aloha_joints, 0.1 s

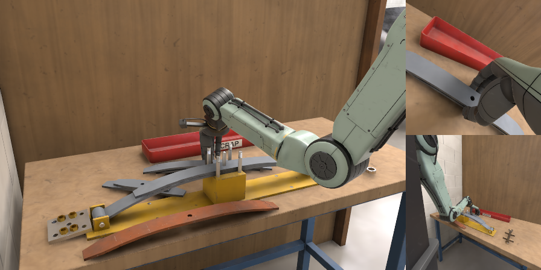R joints 14 18 85 -23 -73 38, 664 -210 30, 1 -2 -100, 62 -78 2, 39, tips 20 28 148, 27 86 150, 5 86 150, -16 103 145. Torso joints 734. Base. Camera 85 653 516, 53 -77 -35, -82 -57 0
[0.244, 0.320, 1.487, -0.407, -1.277, 0.668, 0.34, 0.020, 0.028, 0.148, 0.027, 0.086, 0.150, 0.005, 0.086, 0.150, -0.016, 0.103, 0.145, 0.734, 0.000, 0.000, 0.000]

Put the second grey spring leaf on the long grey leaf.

[0.243, 0.323, 1.521, -0.403, -1.308, 0.655, 0.21, 0.022, 0.056, 0.140, 0.027, 0.067, 0.145, 0.005, 0.076, 0.147, -0.016, 0.103, 0.145, 0.735, 0.000, 0.000, 0.000]
